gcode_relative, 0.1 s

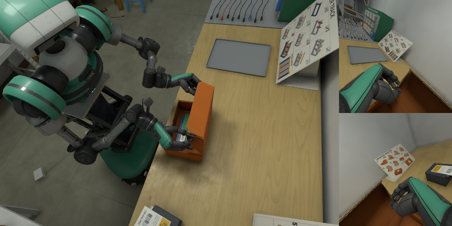R 606 -123 189, 78 41 -47, 47 -88 0, 5, tips 16 37 123, 20 59 125, 4 56 125, -13 53 122, -27 55 109. L 591 86 189, 83 -32 -47, -36 -93 0, 6, tips 15 -36 124, 21 -59 126, 4 -55 125, -13 -51 122, -27 -53 110. Base. Camera 744 -396 889, -30 43 -85, 93 34 -15

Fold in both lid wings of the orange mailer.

T1 G91 G1 X-8.6 Y-1.2 Z-3.9 A-0.1 B-0.9 C0.3 S0.0
T2 G91 G1 X-8.1 Y-1.1 Z-3.6 A-0.1 B-1.0 C-0.1 S0.0
